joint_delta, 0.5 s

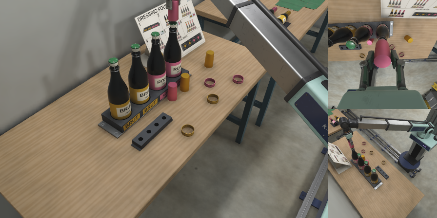R joints 21 107 268 267 0 -107 -21, 942 -335 401, 0 0 -100, 0 -100 0, 43. Torso joints 589. Camera 263 581 911, 44 -56 -70, -78 -62 0

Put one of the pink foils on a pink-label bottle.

R500467492492500533500496
